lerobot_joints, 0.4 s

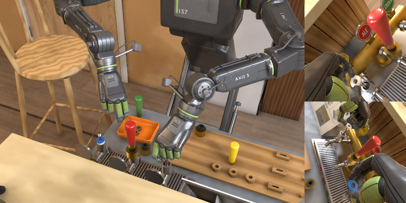R joints 87 38 -90 95 76 -53 19, 547 -79 203, 0 0 -100, 74 67 0, 18, tips 15 29 124, 24 62 125, 6 63 126, -10 41 60, -21 40 54. L joints 89 31 -97 79 69 -51 37, 627 115 178, -1 0 -100, -94 34 0, 9, tips 18 -30 106, 18 -65 107, 6 -45 64, -10 -42 57, -22 -41 52. Torso joints 424. Base. Camera 1284 384 985, -69 -33 -65, -42 91 -2
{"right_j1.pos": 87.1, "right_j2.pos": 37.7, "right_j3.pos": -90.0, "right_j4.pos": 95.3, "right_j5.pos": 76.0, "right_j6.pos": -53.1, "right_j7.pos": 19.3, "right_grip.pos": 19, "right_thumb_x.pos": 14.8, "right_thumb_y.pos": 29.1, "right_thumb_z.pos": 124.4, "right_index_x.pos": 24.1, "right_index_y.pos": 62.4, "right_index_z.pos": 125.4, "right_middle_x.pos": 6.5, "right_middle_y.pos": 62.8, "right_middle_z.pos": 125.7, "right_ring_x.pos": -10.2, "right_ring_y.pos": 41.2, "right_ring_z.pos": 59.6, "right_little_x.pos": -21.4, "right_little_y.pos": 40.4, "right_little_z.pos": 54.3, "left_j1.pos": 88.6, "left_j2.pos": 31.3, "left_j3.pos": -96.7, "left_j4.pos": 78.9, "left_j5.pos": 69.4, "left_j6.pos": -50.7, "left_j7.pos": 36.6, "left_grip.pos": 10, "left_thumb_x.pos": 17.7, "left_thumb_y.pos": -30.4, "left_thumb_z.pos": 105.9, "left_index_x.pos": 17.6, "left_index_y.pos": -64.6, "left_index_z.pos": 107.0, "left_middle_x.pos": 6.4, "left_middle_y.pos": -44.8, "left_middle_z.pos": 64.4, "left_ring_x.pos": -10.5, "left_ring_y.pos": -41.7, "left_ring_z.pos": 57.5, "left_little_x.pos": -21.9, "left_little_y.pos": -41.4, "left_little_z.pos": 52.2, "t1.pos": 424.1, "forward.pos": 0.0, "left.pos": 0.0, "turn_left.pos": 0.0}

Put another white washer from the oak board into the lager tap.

{"right_j1.pos": 87.1, "right_j2.pos": 37.7, "right_j3.pos": -90.0, "right_j4.pos": 95.3, "right_j5.pos": 76.0, "right_j6.pos": -53.1, "right_j7.pos": 19.3, "right_grip.pos": 3, "right_thumb_x.pos": 15.2, "right_thumb_y.pos": 34.2, "right_thumb_z.pos": 123.3, "right_index_x.pos": 23.8, "right_index_y.pos": 61.0, "right_index_z.pos": 125.0, "right_middle_x.pos": 6.2, "right_middle_y.pos": 58.7, "right_middle_z.pos": 124.0, "right_ring_x.pos": -10.4, "right_ring_y.pos": 41.7, "right_ring_z.pos": 59.1, "right_little_x.pos": -20.9, "right_little_y.pos": 40.5, "right_little_z.pos": 54.4, "left_j1.pos": 88.0, "left_j2.pos": 31.2, "left_j3.pos": -96.8, "left_j4.pos": 78.7, "left_j5.pos": 68.8, "left_j6.pos": -50.1, "left_j7.pos": 36.8, "left_grip.pos": 0, "left_thumb_x.pos": 18.1, "left_thumb_y.pos": -32.6, "left_thumb_z.pos": 104.9, "left_index_x.pos": 18.1, "left_index_y.pos": -62.2, "left_index_z.pos": 106.2, "left_middle_x.pos": 6.4, "left_middle_y.pos": -44.8, "left_middle_z.pos": 64.4, "left_ring_x.pos": -10.6, "left_ring_y.pos": -41.9, "left_ring_z.pos": 57.3, "left_little_x.pos": -21.3, "left_little_y.pos": -40.6, "left_little_z.pos": 52.9, "t1.pos": 424.1, "forward.pos": 0.0, "left.pos": 0.0, "turn_left.pos": 0.0}
